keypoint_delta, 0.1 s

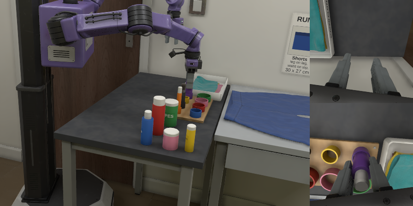R 184 442 1480, 1 100 0, 3 0 100, 32. L 108 305 1787, 0 100 0, -89 0 45, 40. Base. Camera 517, 2 34 94, 100 -7 0

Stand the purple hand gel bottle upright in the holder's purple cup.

R500507500500500505500500496 L500500500 B500500500
